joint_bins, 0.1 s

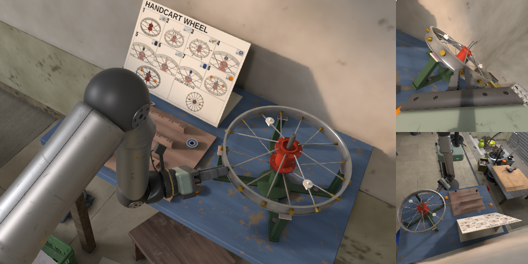R joints 9 57 7 121 37 -91 129, 597 -169 129, 74 -67 0, -47 -52 71, 12. Torso joints 547. Camera 37 -334 916, 61 26 -75, 48 -87 9

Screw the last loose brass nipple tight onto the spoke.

128 129 128 128 128 127 129 23 128
